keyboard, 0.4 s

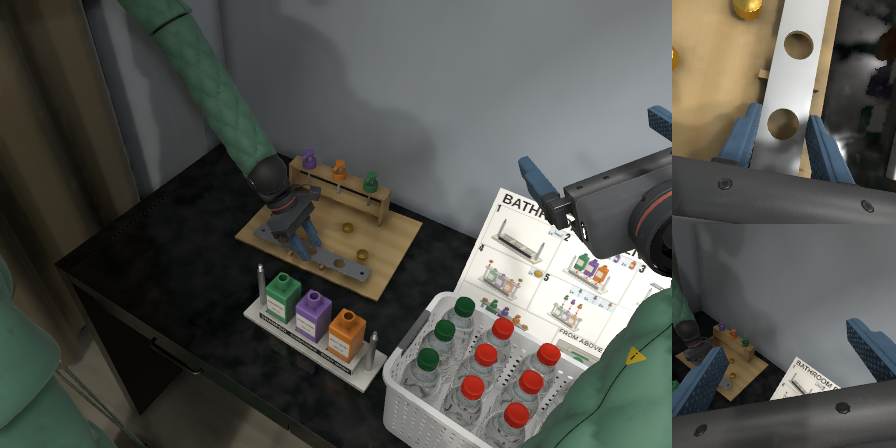R 252 266 381, -3 21 98, 89 -43 12, 110. L -16 864 783, 48 84 -25, -46 0 -89, 41. Base. Camera 896, 3 71 71, 100 -5 0

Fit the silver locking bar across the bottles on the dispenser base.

L> d1 r55 s18 e1 x10
